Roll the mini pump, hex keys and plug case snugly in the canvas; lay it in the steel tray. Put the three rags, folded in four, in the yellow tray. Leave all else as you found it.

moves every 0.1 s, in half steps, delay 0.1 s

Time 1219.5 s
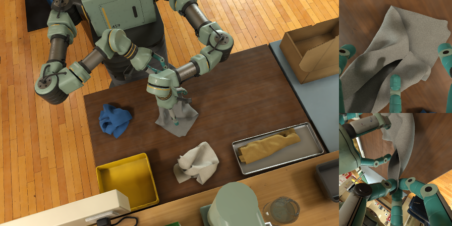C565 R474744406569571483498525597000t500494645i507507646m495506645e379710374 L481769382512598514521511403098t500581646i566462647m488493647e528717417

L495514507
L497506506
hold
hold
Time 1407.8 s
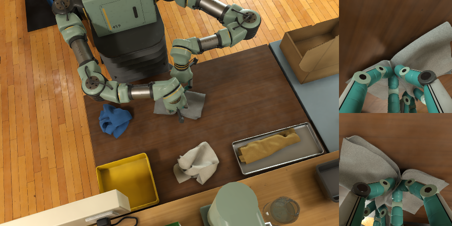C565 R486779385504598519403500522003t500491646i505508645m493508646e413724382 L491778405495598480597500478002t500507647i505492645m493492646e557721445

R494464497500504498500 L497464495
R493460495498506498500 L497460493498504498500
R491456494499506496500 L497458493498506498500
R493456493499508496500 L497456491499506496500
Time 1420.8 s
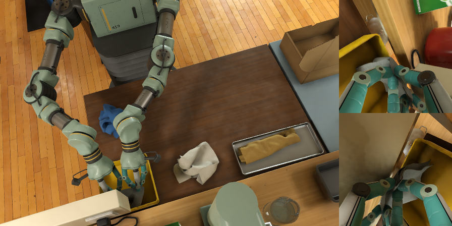C565 R431755289533568435495570571003t500491646i505508645m494508646e360724376 L451755295506568427533429438002t500506647i505491646m493491646e474718404

R500512510 L500512514502500500500
R497510518 L498510522
R496508524502500500500 L498508526504500501500
R496508526504500503500 L497506530
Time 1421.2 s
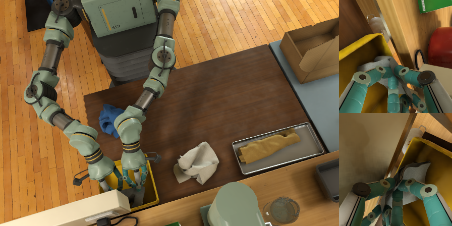C565 R431758290533568435495570571003t500491646i505508645m494508646e360726377 L451758295506568427533430437002t500506647i505491646m493491646e475719404

R494506525504500503500 L495506530504500501500
R494506525504500503500 L497506530504500501500
R494506525506500503500 L495506530506500501500
R494506525506500501500 L495506530506502501500
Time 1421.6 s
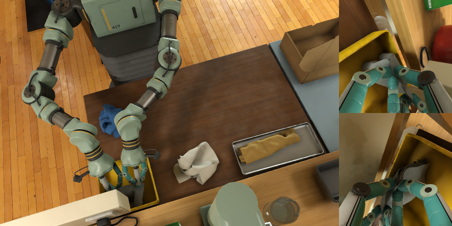C565 R430759294533570436494569572003t500491646i505508645m494508646e357726377 L450759299505569428533431436002t500506647i505491646m493491646e480722404

R494504525508500501500 L495504530508502503500
R493504527508498501500 L495504530508502503500
R493504527508498503500 L497504530508502503500
R493502527508498503500 L497504530508502501500
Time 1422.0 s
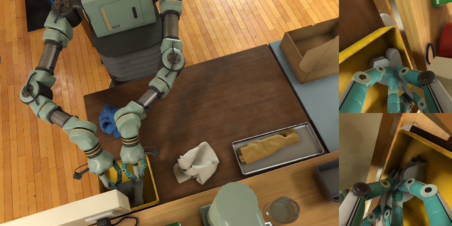C565 R429761297533572439494566575003t500491646i505508645m494508646e355726378 L448761303504572431534434433002t500506647i505491646m493491646e484723404

R493504527508498503500 L495504530508502501500
R494502525508498503500 L495504528508500501500
R495502519
L500500514
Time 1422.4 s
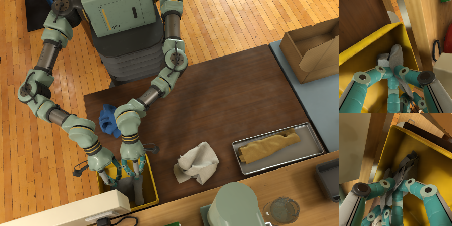C565 R428762301532575442492563577003t500491646i505508645m494508646e353726378 L448762307503575434534437430002t500506647i505491646m493491646e486724405

hold
hold
hold
hold
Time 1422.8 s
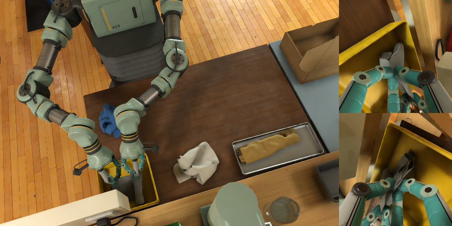C565 R427762302532576443491562578003t500491646i505508645m494508646e353726378 L447762308503576435534438429002t500506647i505491646m493491646e486725405

hold
hold
R500496510 L500496510500502500500
R499496516502500500500 L499496518502502500500
R496496522 L498498524
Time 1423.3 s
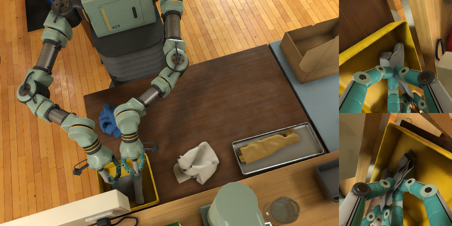C565 R427762303532576443491562578003t500491646i505508645m494508646e353726378 L447762308502576435534438429002t500506647i505491646m493491646e486725405

R496496524504500501500 L498496526504500503500
R496496526 L496496526
R496496526504500501500 L498496526504500503500
R496496526 L496498526
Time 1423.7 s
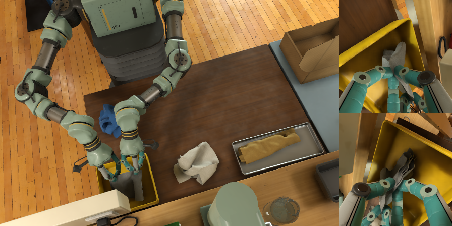C565 R427762306532577445491561579003t500491646i505508645m494508646e351725379 L446762312501577436534439428002t500506647i505491646m493491646e489726405

R496496524504498501500 L498498524
R497496518 L499498520502500500500
hold
L501496508
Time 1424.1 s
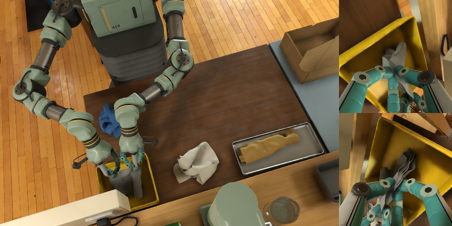C565 R426762309532578446490559580003t500491646i505508645m494508646e349725379 L446762315501577437534440428002t500506647i505491646m493491646e491726405

hold
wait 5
R501500506502500502500 L501502506502502500500
R499504508504500503500 L499506508504502501500
R498508510506500503500 L498510510506502501500
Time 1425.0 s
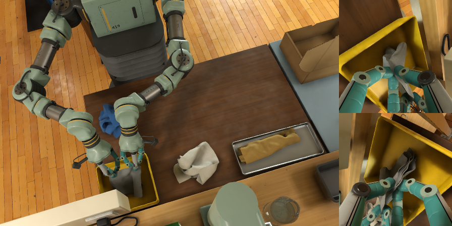C565 R426762309532578447490559580003t500491646i505508645m494508646e349725379 L446762315501578437534441427003t500506647i505491646m493491646e491726405

R498510510506498501500 L498510512508502503500
R498510512508498501500 L498510512508502503500
R496512512508498501500 L498510512508502503500
R496510512508498503500 L498510512508502501500
